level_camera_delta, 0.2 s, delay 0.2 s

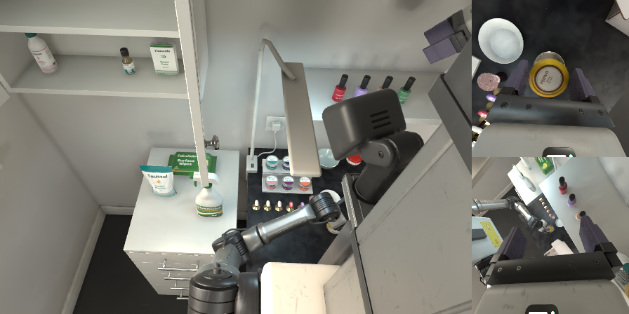R 461 375 625, -62 76 20, 44 12 89, 94. L 382 973 481, 53 83 20, 35 0 -94, 71. Camera 1059, 1 79 61, 100 -1 0

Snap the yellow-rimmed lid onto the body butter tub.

R500500500 L512511505504500490490
